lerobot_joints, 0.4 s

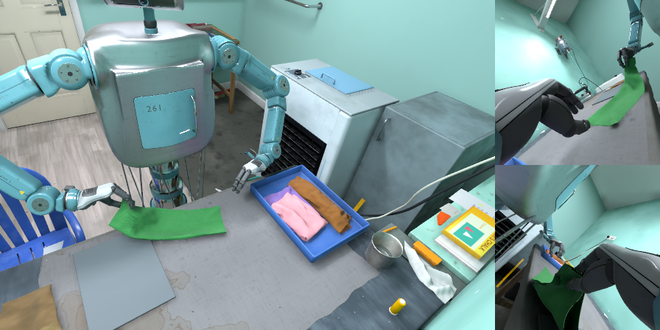R joints 12 77 -66 112 11 40 21, 264 -196 114, 26 65 -71, 19 69 70, 0, tips 14 37 126, 21 51 126, 2 52 127. L joints 7 61 -52 100 3 34 43, 329 169 79, 24 -69 -68, -45 54 -71, 25, tips 15 -27 124, 21 -66 125, 4 -67 125. Torso joints 377. Base. Camera 945 -253 814, -62 46 -64, 53 84 9
{"right_j1.pos": 11.7, "right_j2.pos": 77.4, "right_j3.pos": -66.0, "right_j4.pos": 112.1, "right_j5.pos": 10.6, "right_j6.pos": 39.8, "right_j7.pos": 21.2, "right_grip.pos": 0, "right_thumb_x.pos": 14.5, "right_thumb_y.pos": 37.3, "right_thumb_z.pos": 125.7, "right_index_x.pos": 20.9, "right_index_y.pos": 51.4, "right_index_z.pos": 125.8, "right_middle_x.pos": 2.1, "right_middle_y.pos": 52.2, "right_middle_z.pos": 126.8, "left_j1.pos": 6.6, "left_j2.pos": 61.1, "left_j3.pos": -52.3, "left_j4.pos": 100.4, "left_j5.pos": 3.0, "left_j6.pos": 34.3, "left_j7.pos": 43.2, "left_grip.pos": 26, "left_thumb_x.pos": 15.2, "left_thumb_y.pos": -26.8, "left_thumb_z.pos": 124.1, "left_index_x.pos": 21.2, "left_index_y.pos": -66.2, "left_index_z.pos": 125.3, "left_middle_x.pos": 3.9, "left_middle_y.pos": -66.6, "left_middle_z.pos": 125.1, "t1.pos": 376.7, "forward.pos": 0.0, "left.pos": 0.0, "turn_left.pos": 0.0}

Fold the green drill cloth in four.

{"right_j1.pos": 26.9, "right_j2.pos": 81.2, "right_j3.pos": -68.4, "right_j4.pos": 123.2, "right_j5.pos": -8.8, "right_j6.pos": 28.1, "right_j7.pos": 46.7, "right_grip.pos": 1, "right_thumb_x.pos": 18.1, "right_thumb_y.pos": 66.6, "right_thumb_z.pos": 112.8, "right_index_x.pos": 19.6, "right_index_y.pos": 34.4, "right_index_z.pos": 117.9, "right_middle_x.pos": 4.6, "right_middle_y.pos": 40.2, "right_middle_z.pos": 120.6, "left_j1.pos": 6.6, "left_j2.pos": 61.1, "left_j3.pos": -52.3, "left_j4.pos": 100.5, "left_j5.pos": 3.0, "left_j6.pos": 34.3, "left_j7.pos": 43.2, "left_grip.pos": 26, "left_thumb_x.pos": 15.2, "left_thumb_y.pos": -26.9, "left_thumb_z.pos": 124.1, "left_index_x.pos": 21.0, "left_index_y.pos": -66.8, "left_index_z.pos": 125.4, "left_middle_x.pos": 3.8, "left_middle_y.pos": -66.6, "left_middle_z.pos": 125.5, "t1.pos": 376.7, "forward.pos": 0.0, "left.pos": 0.0, "turn_left.pos": 0.0}
